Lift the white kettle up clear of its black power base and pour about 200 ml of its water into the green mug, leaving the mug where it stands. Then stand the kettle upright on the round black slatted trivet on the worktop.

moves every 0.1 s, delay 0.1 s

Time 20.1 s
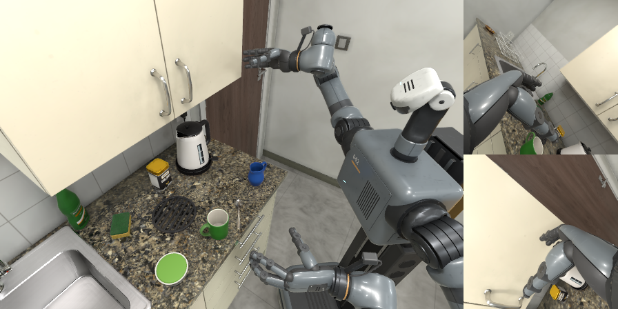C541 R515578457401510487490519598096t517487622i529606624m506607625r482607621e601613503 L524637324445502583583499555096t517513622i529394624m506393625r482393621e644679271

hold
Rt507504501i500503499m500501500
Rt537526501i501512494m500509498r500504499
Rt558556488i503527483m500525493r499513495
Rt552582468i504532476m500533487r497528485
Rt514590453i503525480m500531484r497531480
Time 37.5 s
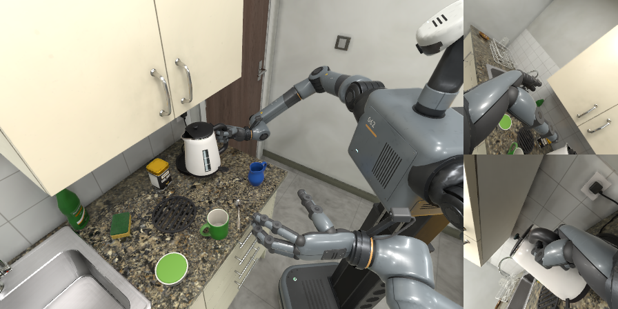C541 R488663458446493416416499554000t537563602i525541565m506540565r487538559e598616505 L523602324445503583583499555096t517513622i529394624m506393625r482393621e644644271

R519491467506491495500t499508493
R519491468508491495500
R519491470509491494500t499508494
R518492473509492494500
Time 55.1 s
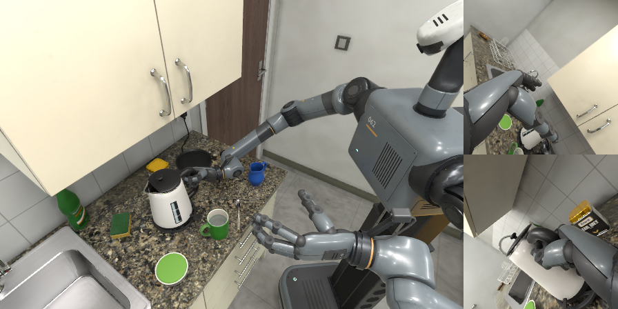C541 R458681410454499411411500546000t538562603i525541564m506540565r487538560e566641477 L524602324445503583583499555096t517513622i529394624m506393625r482393621e644643271

hold
hold
R500501499
Ri501507495m500504498
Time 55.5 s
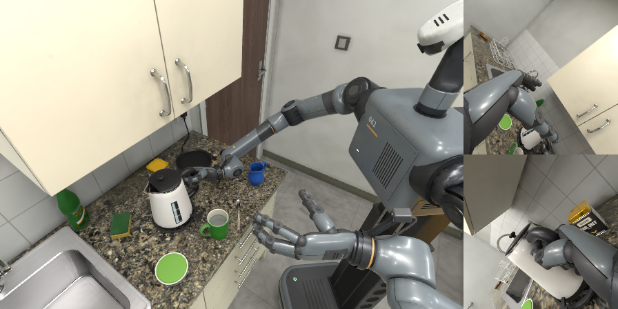C541 R458681410454500411411500546000t538562603i525541564m506540565r487538560e567641477 L524602324445503583583499555096t517513622i529394624m506393625r482393621e644643271

Rr500501498
Rt490491511i500498504m500499507r500499507
Rt487473516i500499506m500501510r500500509
Rt485469516i500501509m500501510r500501509
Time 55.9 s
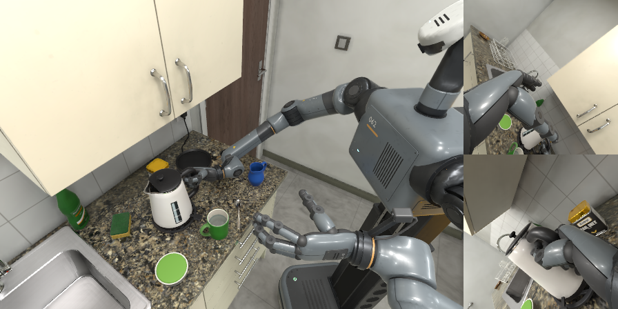C541 R458681410454500411411500546000t537560606i525540564m506540565r487537561e567641477 L524602324445502583583499555096t517513622i529394624m506393625r482393621e644643271

Rt490460512i500502509m500502510r500502510
R500500500t495458506i500503509m500503510r500503510
Rt499458500i500503509m500504510r500503510
Rt499465495i500504509m500505510r500504510
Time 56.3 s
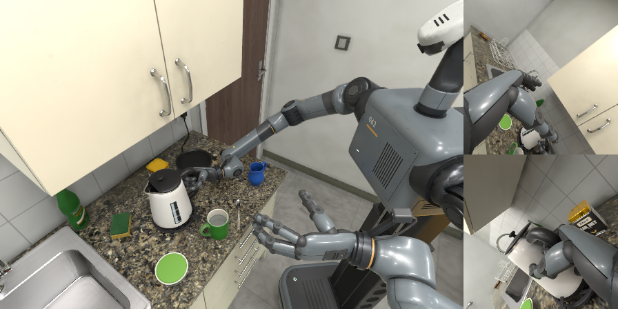C541 R458682410454501411411500546007t522517625i524541575m506541579r487539574e567641477 L524602324445502583583499555096t517513622i529394624m506393625r482393621e644643271

Rt499477495i500505509m500506510r500505510
Rt499486496i500506509m500507510r500506510
Rt500492497i500507509m500508510r500507509
Rt500495498i500507509m500509509r499508509
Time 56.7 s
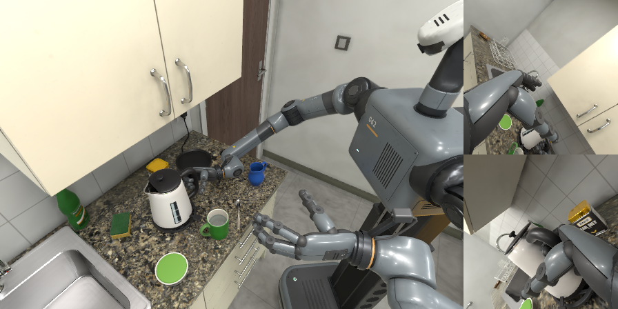C541 R458682410454501411411500546048t521482620i524546587m506548592r487544587e567641477 L524602324445502583583499555096t517513622i529394624m506393625r482393621e644643271

Ri501508508m500509509r499509509
Ri500506507m500510508r499510508
Ri500505506m500511508r499510508
Ri500503505m500512507r499511507
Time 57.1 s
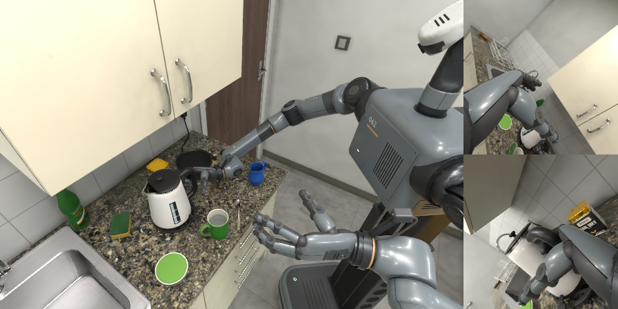C541 R458682410454501411411500546063t521477618i525555597m506558603r486555598e567641477 L524602324445502583583499555096t517513622i529394624m506393625r482393621e644643271

Ri500502505m500512507r499512506
Ri500502504m500513506r499513505
Rt503499500i500499503m500510505r499508505
Rt500499500i499492501m500492503r501493503
